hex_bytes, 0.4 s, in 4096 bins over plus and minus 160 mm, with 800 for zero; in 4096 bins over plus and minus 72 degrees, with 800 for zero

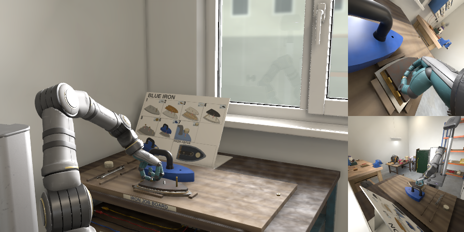R -79 460 1203, 0 100 0, 96 0 -26, 1, tips 14 28 90, 16 47 92, 5 38 52. Base. Camera 498, 0 19 98, 100 1 0

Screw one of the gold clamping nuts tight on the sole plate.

7F67F57FF7FF8059C0FFF800800800800800800800800800800800800
